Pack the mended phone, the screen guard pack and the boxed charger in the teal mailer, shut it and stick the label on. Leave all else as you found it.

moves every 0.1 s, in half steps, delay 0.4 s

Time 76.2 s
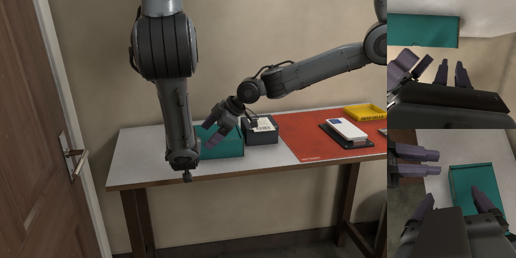C526 R499616482436575517497475597080e612541437 L482613476494528596403477501007e485522372

R608518503547520480500 L497486505475518543500
R610512502547522478500 L497486507475520543500
R608506501547524478500 L495488507472522541500
R603504499545524477500 L493488507472524539500
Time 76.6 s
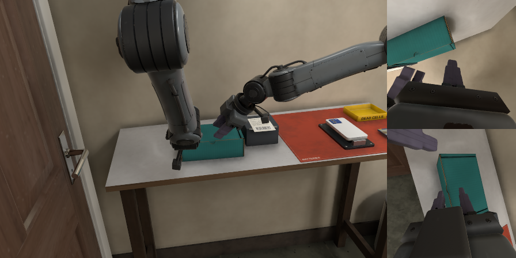C526 R517616483451573549503446584030e620539430 L482610476493546589420444522000e481517367

R590506504543524477500 L491488510474524539500
R575508510541522477500 L492490513474526539500
R550504518537518480500 L491492518474528537500e488512514
R527502518528514483500 L489492520473532535500e485516519
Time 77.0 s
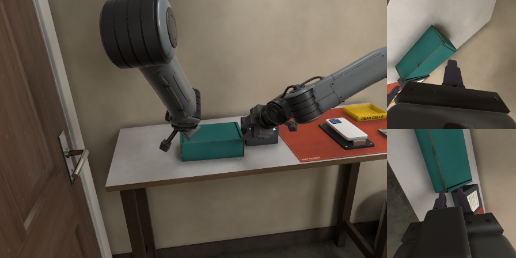C526 R538618484470559575505423563030e620537421 L481607478490559580442431544000e476516366

R510500513515510492500 L489492522475534534500e480518524
R503500506506504497500 L490492524475534534500e476522528
R502500502 L492494524475536532500
L490494526476538528500
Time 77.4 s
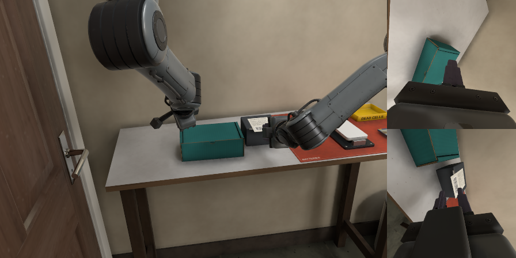C526 R552619486490538592499408538030e606538419 L479605481487571569475431567000e473518369

L486496527478540528500
L488498526480542526500
L490498524481544523500
L489498522481546523500
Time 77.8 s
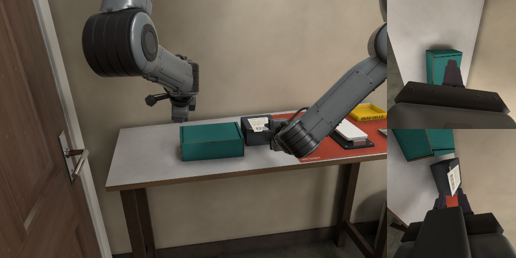C526 R553619487493534594497406534030e603538419 L477603486486580558512443582000e466523376

L491500520483546521500e457504535
L491502518485548519500e458500531
L492504513487548518500e458496527
L490504512488550516500
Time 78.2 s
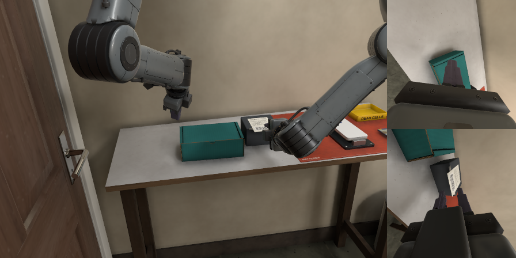C526 R553619487493534594497406534030e603538419 L475603491487586549548462579000e455526385

L489504510490550516500
L485506510490550516500
L484506513488550514500e472498529
L482506515488548514500e479502532
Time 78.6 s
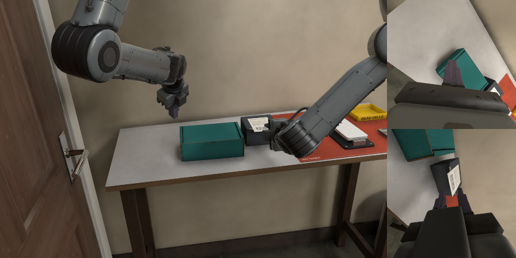C526 R553619487493534594498406534030e603538419 L473603495491589544579479558000e446525391

L482506513490542512500e483502533
L482506513491534510500
L489504508495518505500
L496500503498506500500
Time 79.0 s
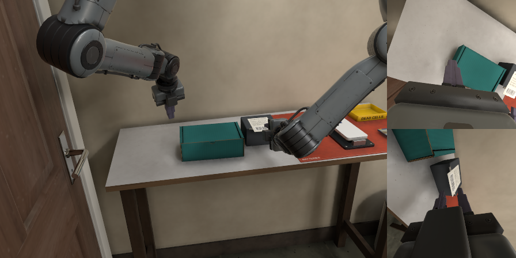C526 R553619487493534594498406534030e603538419 L469604498496592539597494525000e439524398

hold
hold
hold
hold
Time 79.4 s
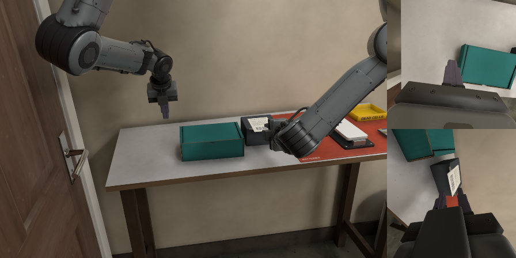C526 R553619487493534594498406534030e603538419 L466605500498594534600500505000e437524402

L502502502
L504502501
hold
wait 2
R499504520
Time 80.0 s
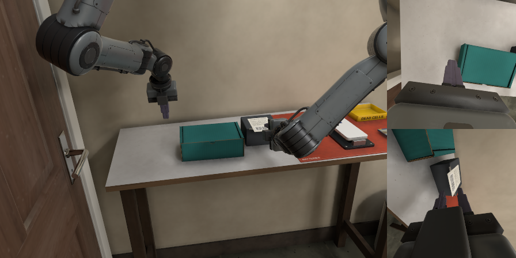C526 R553619487493534594498406534030e603538419 L466606500498594534600500505000e437525403

R499506541
R497506545
R498506537
R499506531
